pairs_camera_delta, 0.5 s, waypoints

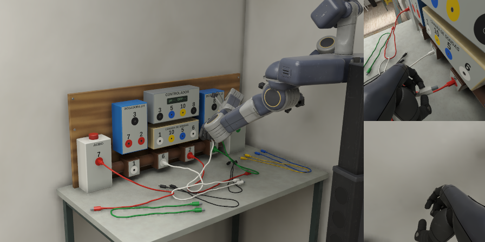R 524 -59 2060, 28 69 67, 75 -59 29, 13, tips 17 27 106, 17 67 107, 6 43 74, -10 40 66, -21 39 59. L 120 86 2049, -8 79 61, 80 -31 51, 1, tips 17 -35 105, 19 -59 107, 7 -45 63, -10 -43 56, -22 -42 51. Base. Camera 769, 1 -97 -26

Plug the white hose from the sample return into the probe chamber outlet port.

R: position x=+0 y=+0 z=+0 grip=+1 thumb thumb_x=+0 thumb_y=+0 thumb_z=+0 index index_x=+0 index_y=+0 index_z=+0 middle middle_x=+0 middle_y=+0 middle_z=+1 ring ring_x=+0 ring_y=+0 ring_z=-1 little little_x=+0 little_y=+0 little_z=+0 | L: position x=-31 y=-1 z=+39 rotation rx=+0.2 ry=-2.5 rz=-0.6 grip=-1 thumb thumb_x=+4 thumb_y=-23 thumb_z=-16 index index_x=+6 index_y=+26 index_z=-20 middle middle_x=+0 middle_y=+1 middle_z=+0 ring ring_x=+0 ring_y=+0 ring_z=+0 little little_x=+1 little_y=+0 little_z=+0 | base forward=+0 left=+0 turn_left=+0.0
